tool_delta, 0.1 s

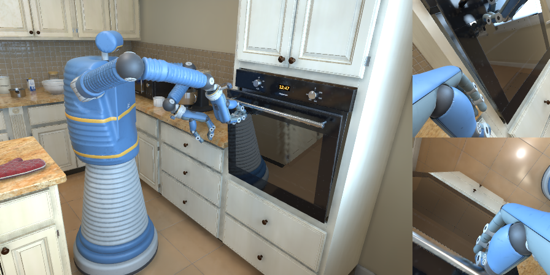R 220 438 1568, 77 17 62, -12 98 -13, 0, tips 27 68 195, 38 88 201, 7 83 199, -22 85 194. L 22 666 1749, 35 94 2, -93 35 -15, 30, tips 27 -46 198, 37 -103 200, 7 -102 199, -22 -104 194. Camera 1625, 1 35 93, 100 -4 0

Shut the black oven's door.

R498483536500498500500t499496502i500498499m500500500r500500500 L500500499500500500501t501500501i501500500m500500500r500500500
